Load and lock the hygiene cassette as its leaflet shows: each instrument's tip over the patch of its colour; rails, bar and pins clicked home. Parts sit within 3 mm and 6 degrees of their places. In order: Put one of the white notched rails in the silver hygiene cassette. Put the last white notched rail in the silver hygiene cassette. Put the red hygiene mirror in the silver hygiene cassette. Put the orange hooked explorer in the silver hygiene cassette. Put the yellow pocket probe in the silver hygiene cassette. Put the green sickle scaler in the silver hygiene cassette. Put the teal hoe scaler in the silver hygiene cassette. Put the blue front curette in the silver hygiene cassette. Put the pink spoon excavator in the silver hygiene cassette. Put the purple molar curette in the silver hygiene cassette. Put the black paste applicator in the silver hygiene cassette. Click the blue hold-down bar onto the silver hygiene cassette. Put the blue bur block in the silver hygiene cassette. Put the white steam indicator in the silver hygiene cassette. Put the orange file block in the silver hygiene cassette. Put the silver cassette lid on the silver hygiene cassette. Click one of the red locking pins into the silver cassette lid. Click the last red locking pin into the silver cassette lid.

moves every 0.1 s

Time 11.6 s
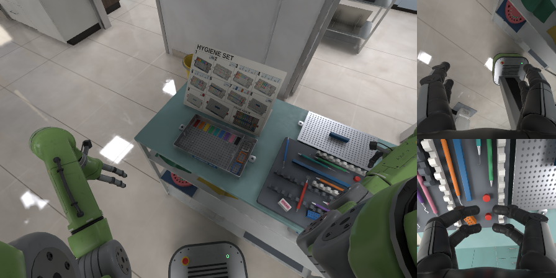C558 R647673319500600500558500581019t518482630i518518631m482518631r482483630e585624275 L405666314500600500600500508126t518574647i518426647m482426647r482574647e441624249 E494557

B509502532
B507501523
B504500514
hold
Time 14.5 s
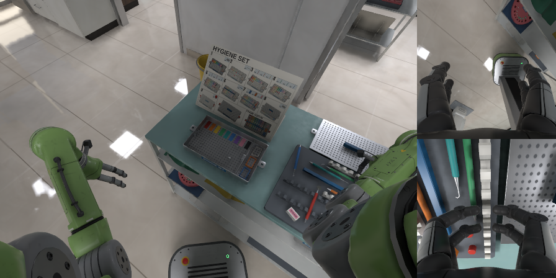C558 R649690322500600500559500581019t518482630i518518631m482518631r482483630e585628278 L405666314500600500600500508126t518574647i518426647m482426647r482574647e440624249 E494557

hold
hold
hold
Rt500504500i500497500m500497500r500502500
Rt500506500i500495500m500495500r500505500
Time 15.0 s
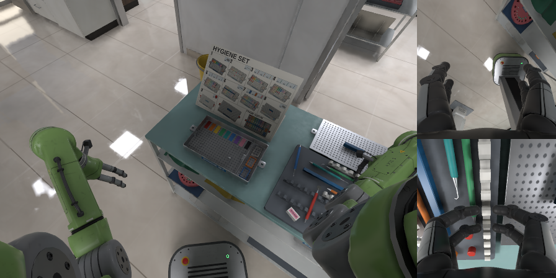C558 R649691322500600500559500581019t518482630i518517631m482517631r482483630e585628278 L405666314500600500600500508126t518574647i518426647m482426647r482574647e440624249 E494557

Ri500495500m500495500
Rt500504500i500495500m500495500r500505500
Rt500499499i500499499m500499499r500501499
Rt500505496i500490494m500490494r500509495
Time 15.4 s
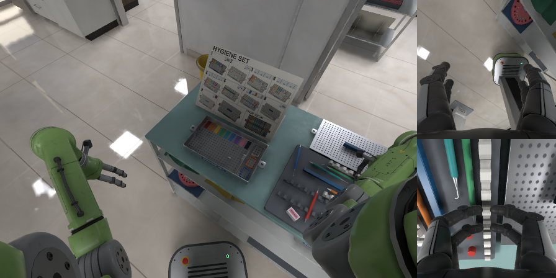C558 R649691322500600500559499581011t518487631i518514632m482514631r482487631e585628278 L405666314500600500600500508126t518574647i518426647m482426647r482574647e440624249 E494557

Rt500511492i500481487m500481487r500518488
R500499499t500515489i500477483m500476483r500523483
Rt500514490i500478484m500478484r500523484
Rt500514491i500478485
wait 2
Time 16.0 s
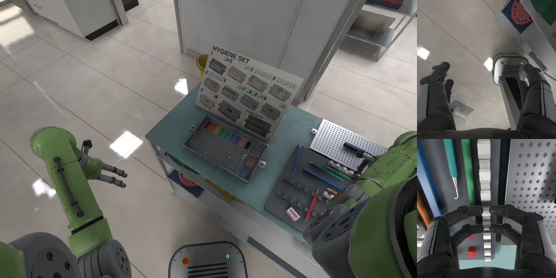C558 R649691322500600500559500581009t518488629i518512630m482512630r482487630e585628278 L405666314500600500600500508126t518574647i518426647m482426647r482574647e440624249 E494557

R499491499
R498482500500499500500
R494471501500493500500
R487467503500485500500
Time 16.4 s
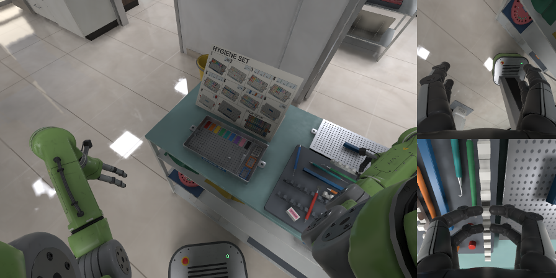C558 R648686322500600500558499582009t518488629i518512630m482512630r482487630e584627278 L405666314500600500600500508126t518574647i518426647m482426647r482574647e440624249 E494557

R479474508500474500500
R472487511499465500500
R469495512499461501500
R469498512499460501500
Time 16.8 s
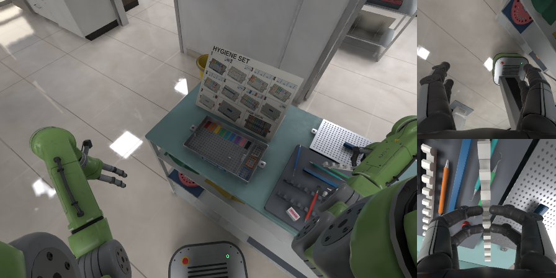C558 R638678327501600500513500599009t518488629i518512630m482512630r482487630e578627278 L405666314500600500600500508126t518574647i518426647m482426647r482574647e440624249 E494557

R469499512500460500500
R469499512500460500500
R468499512500460501500
R468499512499460501500
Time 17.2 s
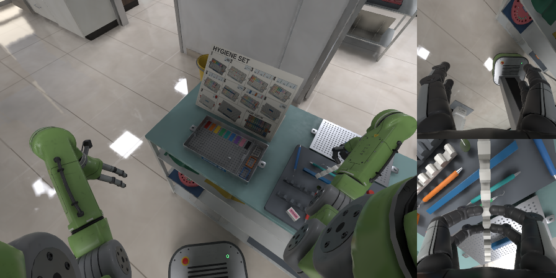C558 R627678332501600500463500593009t518488629i518512630m482512630r482487630e571628278 L405666314500600500600500508126t518574647i518426647m482426647r482574647e440624249 E494557

R469499512500460500500
R469499512500460500500
R469499512500460500500
R469500512500459500500
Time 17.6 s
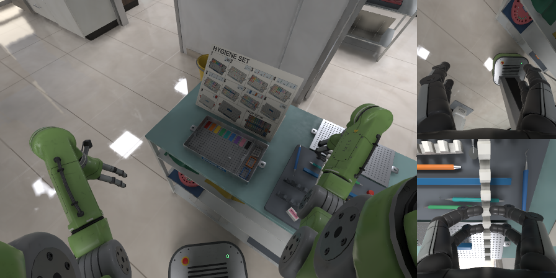C558 R614678337501600500418500557009t518488629i518512630m482512630r482487630e565628278 L405666314500600500600500508126t518574647i518426647m482426647r482574647e440624249 E494557

R469500512500460501500
R469499512500461501500
R469499512500460500500
R469499512500460500500e489493502 Le500501500
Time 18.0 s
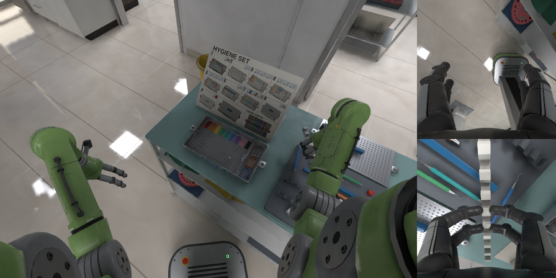C558 R599678344501600500400501494009t518488629i518512630m482512630r482487630e560628278 L405666314500600500600500508126t518574647i518426647m482426647r482574647e440624249 E494557

R469499512500460500500
R469499511500460500500
R468500509500460500500
R469498509500460501500
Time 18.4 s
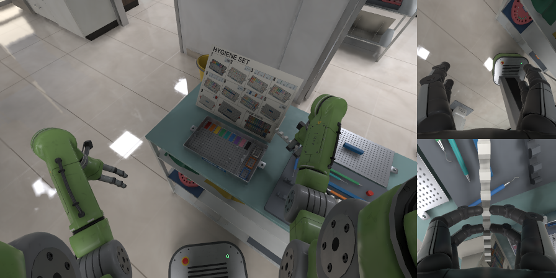C558 R586679349501600500420501440009t518488629i518512630m482512630r482487630e556626279 L405667314500600500600500508126t518574647i518426647m482426647r482574647e440625249 E494557

R468499508500460501500
R468499507500460500500
R469499506500461500500
R468500505500460500500
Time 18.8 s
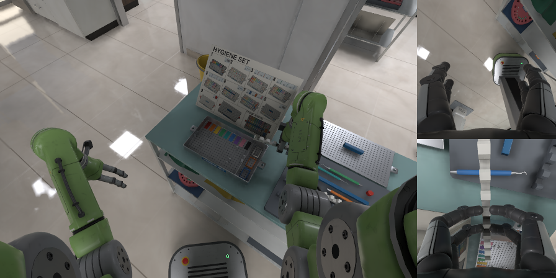C558 R573679353501600500467500406009t518488629i518512630m482512630r482487630e552625279 L405667314500600500600500508126t518574647i518426647m482426647r482574647e441625249 E494557

R467499504500460501500
R467499503500460501500
R467499502500460500500
R467500501500460500500
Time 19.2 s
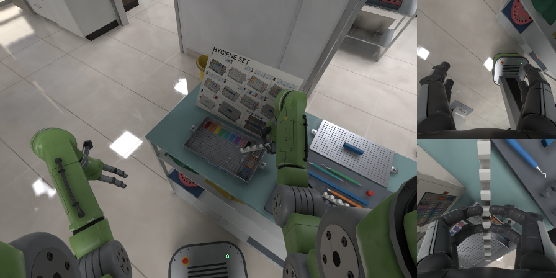C558 R559679355501600500525500403009t518488629i518512630m482512630r482487630e548624279 L405667314500600500600500508126t518574647i518426647m482426647r482574647e441625249 E494557

R467499501500460501500
R467499501500460501500
R467499501500460500500
R467500501500460500500
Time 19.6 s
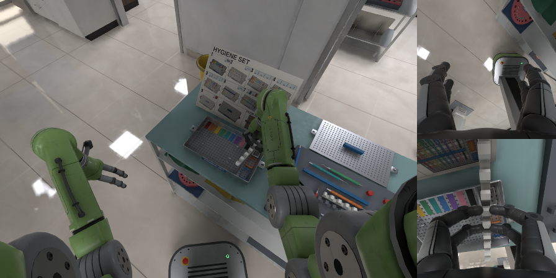C558 R545679356501600500575499434009t518488629i518512630m482512630r482487630e544622279 L405667314500600500600500508126t518574647i518426647m482426647r482574647e441625249 E494557

R468499501500461501500
R467499501500461501500
R467499501500460500500
R467499501500460500500
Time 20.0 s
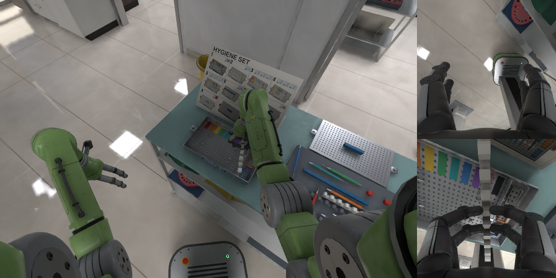C558 R531679357501600500599499486009t518488629i518512630m482512630r482487630e540620281 L405667314500600500600500508126t518574647i518426647m482426647r482574647e441625249 E494557

R467499501500460501500
R467499501500460501500
R467499501500460501500
R468499501500460500500
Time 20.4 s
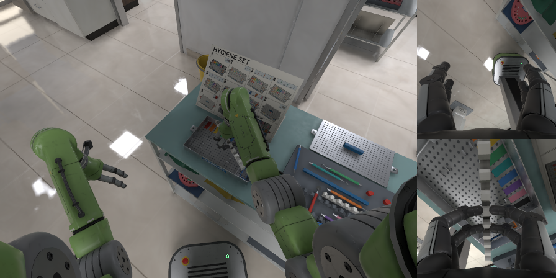C558 R517679359501600500590499543009t518488629i518512630m482512630r482487630e535618283 L405667314500600500600500508126t518574647i518426647m482426647r482574647e441625249 E494557

R471501501500464500500
R474503500500469501500
R481507500500477501500
R488511500500485501500
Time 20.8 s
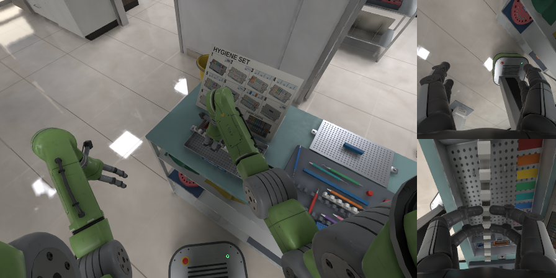C558 R506681359501600500562500579009t518488629i518512630m482512630r482487630e531616286 L405667314500600500600500508126t518574647i518426647m482426647r482574647e441625249 E494557

R495511499500492501500
R499507499
R501504499
R501502499501501500500
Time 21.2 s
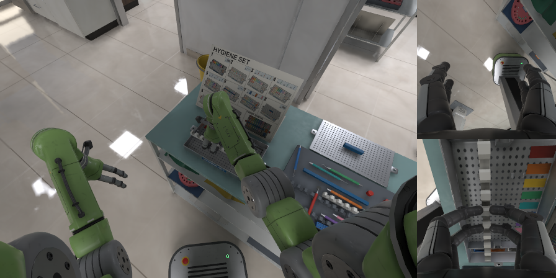C558 R505684359500600500556500583009t518488629i518512630m482512630r482487630e530617287 L405667314500600500600500508126t518574647i518426647m482426647r482574647e441625249 E494557

hold
R501500499
hold
hold
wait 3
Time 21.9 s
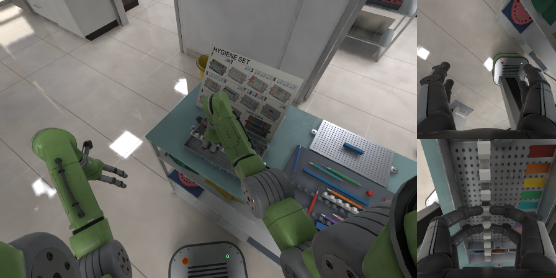C558 R505685360500600500556499583009t518488629i518512630m482512630r482487630e530617286 L405667314500600500600500508126t518574647i518426647m482426647r482574647e441625249 E494557

R502499498
hold
hold
hold
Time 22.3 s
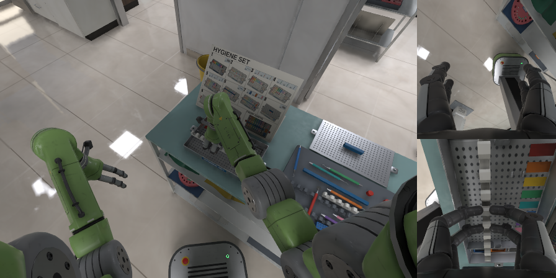C558 R505685359500600500556499583009t518488629i518512630m482512630r482487630e531618286 L405667314500600500600500508126t518574647i518426647m482426647r482574647e441625249 E494557

R500503498e500507499
R500507496501499499500
R500512494
R500514496
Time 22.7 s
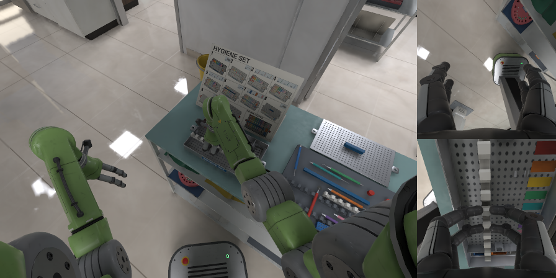C558 R505688358501600501556498583009t518488629i518512630m482512630r482487630e531619285 L405666314500600500600500508126t518574647i518426647m482426647r482574647e441624249 E494557

R501516497
R501514498
R501511499
R501507499m500478485r500523483
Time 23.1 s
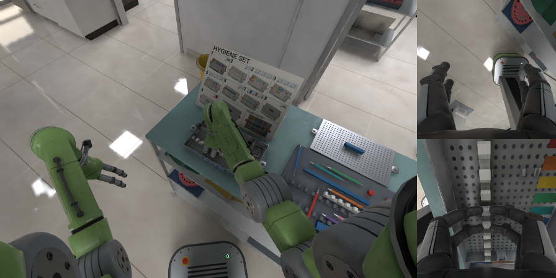C558 R505693358501600501556498583009t518488630i518512630m482512630r482487630e530621285 L405666314500600500600500508126t518574647i518426647m482426647r482574647e441624249 E494557

R500503499
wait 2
R501499499
hold
R501501499
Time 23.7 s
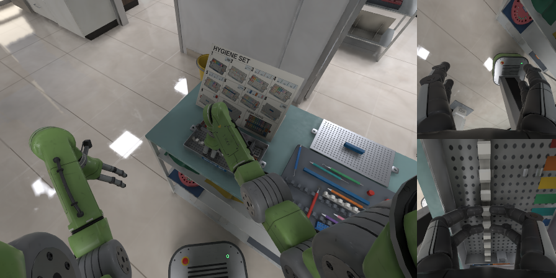C558 R505694358501600501556498583009t518488629i518512630m482512630r482487630e530622285 L405666314500600500600500508126t518574647i518426647m482426647r482574647e441624249 E494557

R501503499
R501505499
R501507498
R501509498
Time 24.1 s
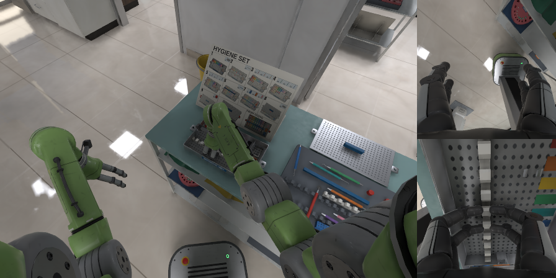C558 R505695359501600502556498583009t518488629i518513630m482513630r482487629e530622286 L405666314500600500600500508126t518574647i518426647m482426647r482574647e441624250 E494557

R501511498
R501512498i500477484m500477484r500522485
R501500500
hold
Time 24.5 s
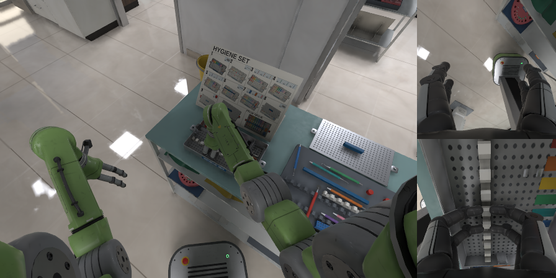C558 R505695359501600502556498583009t518488629i518512630m482513630r482487629e530622287 L405666315500600500600500508126t518574647i518426647m482426647r482574647e441624250 E494557

R501500500500500500500
hold
hold
hold
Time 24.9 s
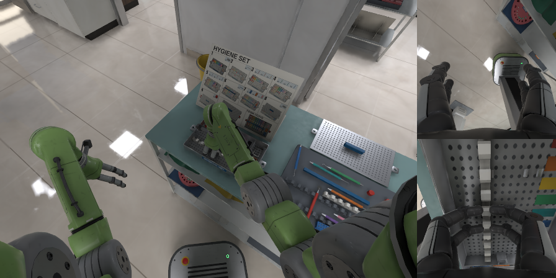C558 R505695358501600502556498583009t518488629i518512630m482512630r482487629e531622285 L405666314500600500600500508126t518574647i518426647m482426647r482574647e441624249 E494557

R501500498
Rt500511493i500482489m500482489r500518489
Rt500504498i500493497m500493497r500507497
Rt500499500i500500501m500500501r500500501
Rt500498500i500501500m500501500r500499500
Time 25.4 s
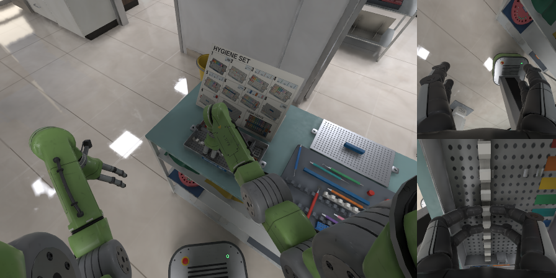C558 R505694358501600502556498583011t518487630i518513631m482513631r482487630e531622285 L405666314500600500600500508126t518574647i518426647m482426647r482574647e441624249 E494557

Rt500498500i500502500m500502500r500498500
Rt500498499i500502499m500502499r500498499
Rt500497500i500503500m500503500r500496500
Ri500503500m500503500r500497500
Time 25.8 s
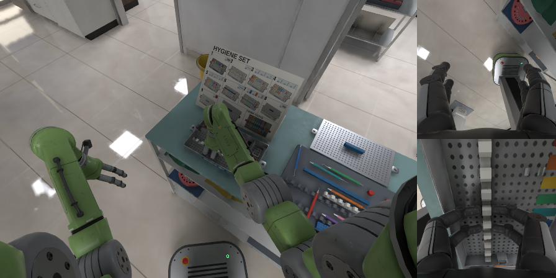C558 R505695358501600501556498583016t518484629i518516630m482516630r482485629e531622285 L405666314500600500600500508126t518574647i518426647m482426647r482574647e441624249 E494557

hold
Rt500499501
Rt500499501r500499501
R500496499
R500493499
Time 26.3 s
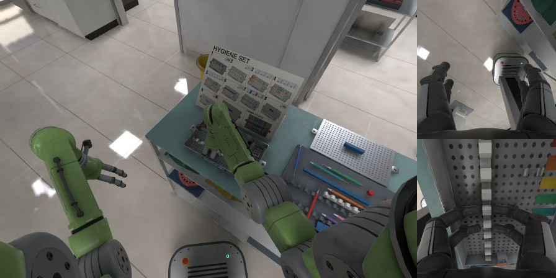C558 R505694358501600502556498583020t518482630i518518630m482518630r482482630e531622285 L405666314500600500600500508126t518574647i518426647m482426647r482574647e441624249 E494557

R501487499
R502481499500501500500
R506470499500505500500
R513464498500512500500t500501500
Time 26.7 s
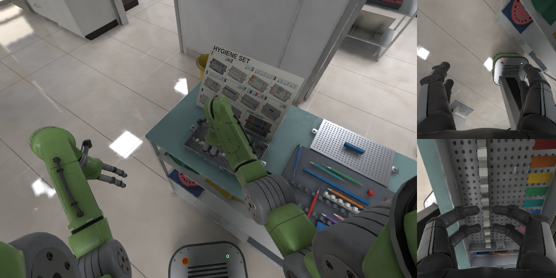C558 R507684358501600502560498580020t518482630i518518630m482518630r482482630e531620284 L405666314500600500600500508126t518574647i518426647m482426647r482574647e441624249 E494557

R526471497500524500500
R538483496499534500500
R544492496499539500500
R545497496499541500500
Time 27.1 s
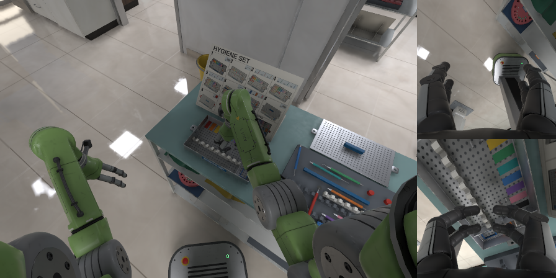C558 R522678356501600501590499543019t518483630i518518630m482518630r482482630e536619280 L405666314500600500600500508126t518574647i518426647m482426647r482574647e441624249 E494557

R544500495500541499500
R544500495500541499500
R544500495500540499500
R545500495500541500500
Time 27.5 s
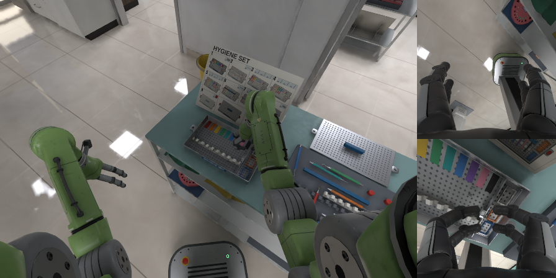C558 R540678354501600500599499485019t518483630i518518630m482518630r482482630e542621277 L405666314500600500600500508126t518574647i518426647m482426647r482574647e441624249 E494557

R545499495500541500500
R544499495500540500500
R543500495500540499500
R543500495500540499500
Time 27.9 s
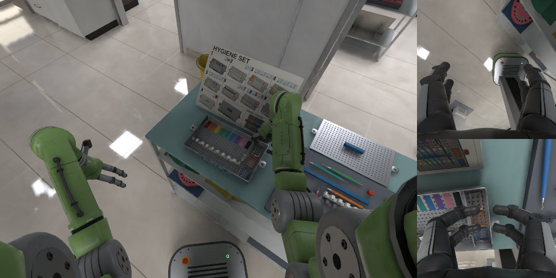C558 R558678352501600500573499432019t518483630i518518630m482518630r482482630e546623276 L405666314500600500600500508126t518574647i518426647m482426647r482574647e440624249 E494557

R544499495500540499500
R544499495500540499500
R543499493500540500500
R542499492500540500500
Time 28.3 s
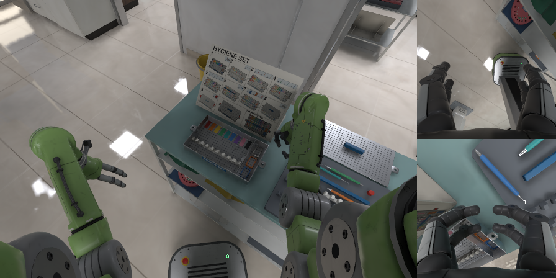C558 R575678350500600499530499405019t518483630i518518630m482518630r482482630e552624277 L405666314500600500600500508126t518574647i518426647m482426647r482574647e441624249 E494557

R542499490500540499500
R541499489500540499500
R541499487500540499500
R540499486500540499500
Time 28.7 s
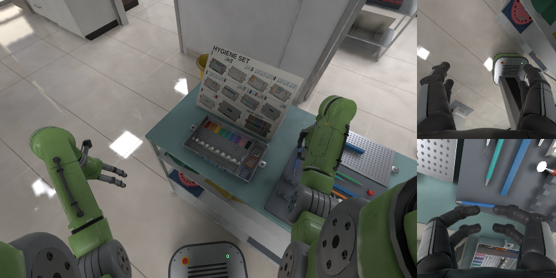C558 R594678344500600499464499407019t518483630i518518630m482518630r482482630e558626278 L405666314500600500600500508126t518574647i518426647m482426647r482574647e440624249 E494557

R540500484500540499500
R539499482501540499500
R539499481501540499500
R538499479500541500500
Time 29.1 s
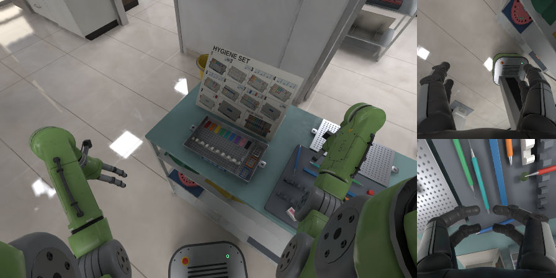C558 R611678337499600500418499442019t518483630i518518630m482518630r482482630e563627277 L405666314500600500600500508126t518574647i518426647m482426647r482574647e440624249 E494557

R538499479500541500500
R538499479500540499500
R538499478500540499500
R538499478500540499500
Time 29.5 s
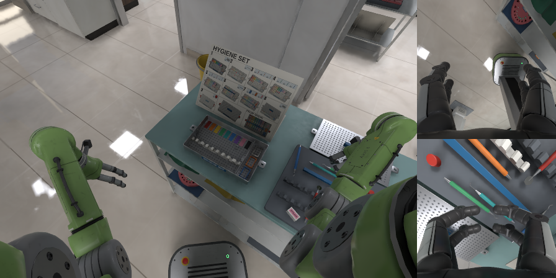C558 R627678328499600500400499498019t518483630i518518630m482518630r482482631e570627276 L405666314500600500600500508126t518574647i518426647m482426647r482574647e440624249 E494557

R538499478500540499500
R538499478500540499500
R537499478500540499500
R537498478500540499500
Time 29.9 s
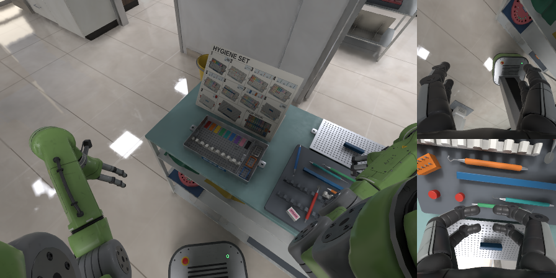C558 R641678320500600500412499547019t518483630i518518630m482518630r482482631e579627275 L405666314500600500600500508126t518574647i518426647m482426647r482574647e440624249 E494557

R538498478500541499500
R538498478500541499500
R537499478500540500500
R537499478500540499500
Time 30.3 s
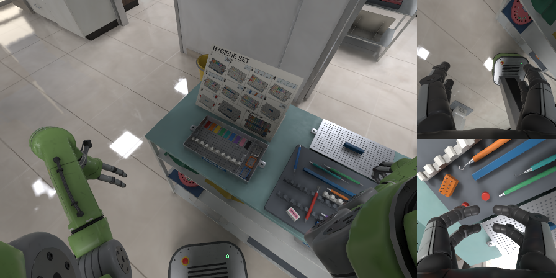C558 R659678309499600500460500592019t518483630i518518630m482518630r482482631e589624274 L405666314500600500600500508126t518574647i518426647m482426647r482574647e440624249 E494557

R537499478500540499500
R536498479500540499500
R533498481500536499500
R528498483500530499500
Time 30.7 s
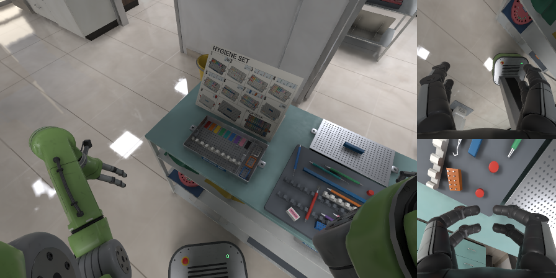C558 R673678301499600500514500599019t518483630i518518630m482518630r482482631e600618273 L404666314500600500600500508126t518574647i518426647m482426647r482574647e440624250 E494557

R520498487500523499500
R513498491500516499500
R506499496501508499500
hold
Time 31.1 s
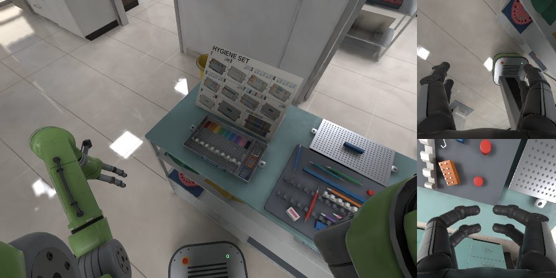C558 R678677298500600500533500594019t518483630i518518630m482518630r482482631e606613272 L404666314500600500600500508126t518574647i518426647m482426647r482574647e440624250 E494557

hold
hold
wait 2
R498498498
hold
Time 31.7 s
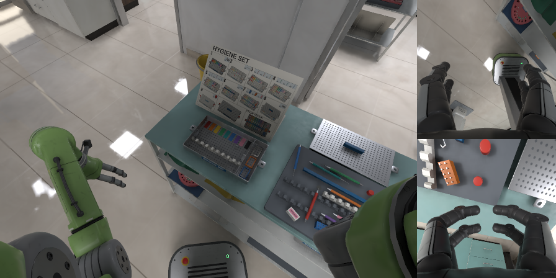C558 R678677298500600500533500594019t518483630i518518630m482518630r482482631e605614272 L404666314500600500600500508126t518574647i518426647m482426647r482574647e440624250 E494557

R498499499
hold
hold
hold
B504505496
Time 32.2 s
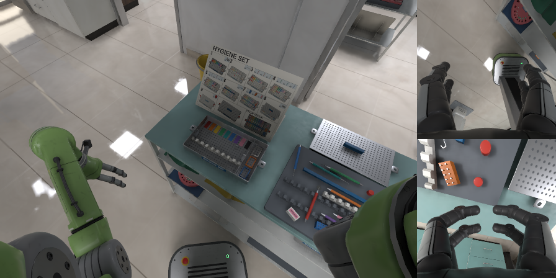C558 R678677298500600500533500594019t518483630i518518630m482518630r482482631e605614272 L404666314500600500600500508126t518574647i518426647m482426647r482574647e440624250 E494557

B510515490
B517526482
B524536475
R494495502499500499500 B530544470
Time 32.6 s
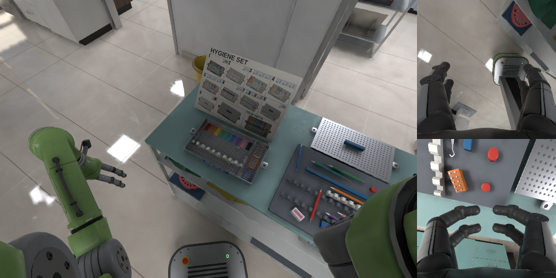C558 R676678299500600501533499594019t518483630i518518630m482518630r482482631e602615273 L403665315499600500600501508126t518574647i518426647m482426647r482574647e437625251 E494557

B535549466
R498499501 B537553463
B538554462
B537552463
